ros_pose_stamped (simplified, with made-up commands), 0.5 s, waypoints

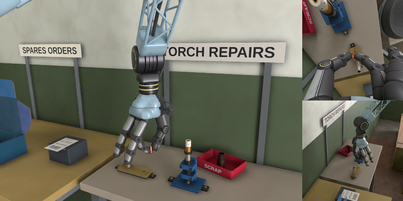R 642 303 109, 0 0 -100, -100 -4 0, 6, tips 0 -16 175, 30 106 171, 0 14 177, -30 107 171. Camera 204 -315 456, 57 79 -25, 81 -59 -3
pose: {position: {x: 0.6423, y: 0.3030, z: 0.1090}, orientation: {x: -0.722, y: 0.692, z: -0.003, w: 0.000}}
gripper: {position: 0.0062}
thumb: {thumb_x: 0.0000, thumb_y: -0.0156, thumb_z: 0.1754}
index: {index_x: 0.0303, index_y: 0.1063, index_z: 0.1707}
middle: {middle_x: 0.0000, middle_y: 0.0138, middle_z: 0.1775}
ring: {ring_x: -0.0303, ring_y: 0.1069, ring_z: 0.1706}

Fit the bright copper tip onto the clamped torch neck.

pose: {position: {x: 0.6752, y: 0.2412, z: 0.1770}, orientation: {x: -0.719, y: 0.695, z: -0.003, w: 0.000}}
gripper: {position: 0.0000}
thumb: {thumb_x: 0.0000, thumb_y: -0.0075, thumb_z: 0.1724}
index: {index_x: 0.0303, index_y: 0.0984, index_z: 0.1752}
middle: {middle_x: 0.0000, middle_y: 0.0005, middle_z: 0.1723}
ring: {ring_x: -0.0303, ring_y: 0.1002, ring_z: 0.1744}
